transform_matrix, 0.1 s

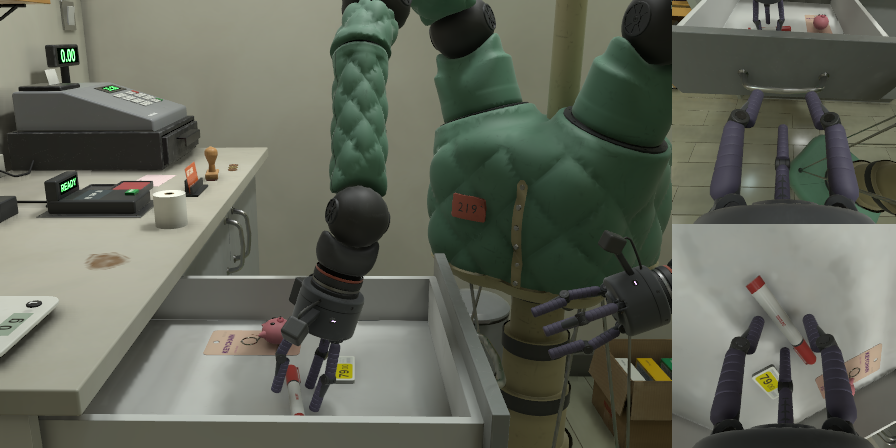R 578 -13 18, 25 -18 -95, 78 -55 31, 52. L 307 187 80, 66 -66 -37, -48 -74 47, 56. Camera 1073 583 466, -66 -70 -28, -73 69 -1
right matrix: 0.576 0.778 0.251 0.578 0.818 -0.547 -0.178 -0.013 -0.001 0.308 -0.951 0.018; gripper: 0.052
left matrix: 0.582 -0.479 0.657 0.307 0.128 -0.744 -0.656 0.187 0.803 0.466 -0.372 0.080; gripper: 0.056

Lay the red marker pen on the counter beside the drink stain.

right matrix: 0.576 0.778 0.252 0.578 0.817 -0.548 -0.179 -0.013 -0.001 0.309 -0.951 0.016; gripper: 0.012
left matrix: 0.583 -0.479 0.656 0.308 0.127 -0.744 -0.656 0.187 0.802 0.466 -0.374 0.080
